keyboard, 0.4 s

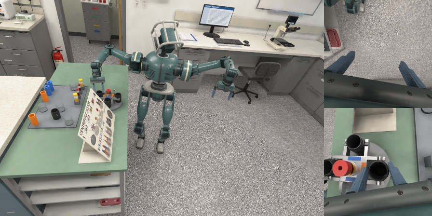R -395 925 1188, 18 85 -50, -94 0 -33, 49. L 536 749 1051, 0 100 0, 100 0 -9, 110. Base. Camera 1034, 9 65 75, 99 -13 0

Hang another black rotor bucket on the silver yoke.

R> f13 s1 x10
